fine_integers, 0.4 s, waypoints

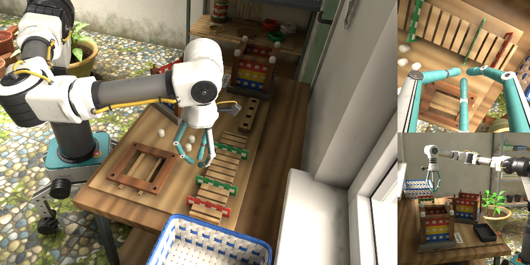R 459 -618 895, 1 2 -100, -60 -80 -2, 13, tips 0 -13 199, 11 6 199, -11 7 200. Base. Camera 329 -1150 1481, 17 73 -67, 98 -19 5
45851,-61773,89450,-29566,9843,-10,1294,0,-1296,19910,1068,650,19899,-1126,677,19965,0,0,0

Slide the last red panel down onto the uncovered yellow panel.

47159,-71401,85606,-30289,8196,-76,1236,0,-1254,19921,1014,659,19891,-1122,667,19970,5,-2,-1
